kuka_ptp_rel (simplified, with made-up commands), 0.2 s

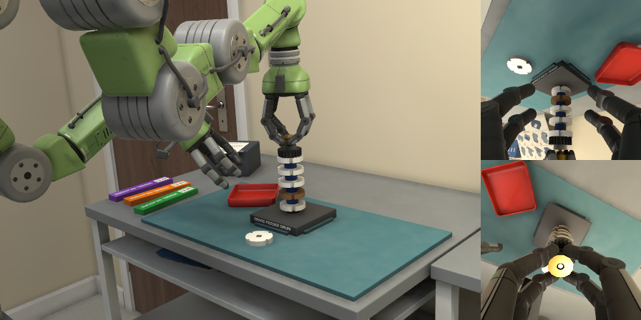R joints -22 25 67 13 131 133 -145, 586 3 1070, 0 0 -100, 46 -89 0, 5, tips 20 -9 146, 18 11 146, -18 9 145, -18 -10 146. L joints 0 -27 49 97 60 -109 -94, 497 90 1007, 44 -43 -79, 70 71 0, 65, tips 18 41 146, 18 -41 146, -18 -41 146, -18 41 146. Torso joints 800. Base. Camera -279 -789 1353, 65 71 -27, 72 -69 -7

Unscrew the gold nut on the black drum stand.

R: PTP_REL {A1 0.08, A2 -0.30, A3 -0.13, A4 0.78, A5 0.27, A6 -0.11, A7 1.49}
R: GRIP(23.3)
R: SET_thumb({thumb_x 0.0, thumb_y -7.9, thumb_z 1.2})
R: SET_index({index_x 0.0, index_y 8.6, index_z 2.0})
R: SET_middle({middle_x 0.0, middle_y 8.0, middle_z 2.1})
R: SET_ring({ring_x 0.0, ring_y -8.4, ring_z 1.3})
L: GRIP(65.9)
